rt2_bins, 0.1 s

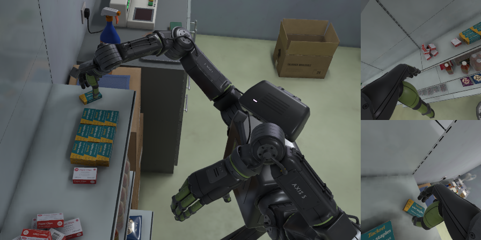R 533 -327 1288, 0 1 -100, 42 -91 -1, 46, tips 15 16 125, 24 77 125, 7 78 125, -10 40 67, -21 39 60. L 328 274 1470, 0 0 -100, -100 0 0, 96, tips 15 12 123, 21 -106 124, 4 -106 125, -13 -107 122, -28 -104 102. Base. Camera 559 797 2302, -21 -67 -72, -97 22 8

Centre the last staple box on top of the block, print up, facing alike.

0 128 129 120 128 128 128 147 128 132 128 128 124 128 128 124 128 128 128 128 128 128 128 128 128 128 128 128 128 0 128 128 128 128 128 128 128 128 128 128 128 128 128 128 128 128 128 128
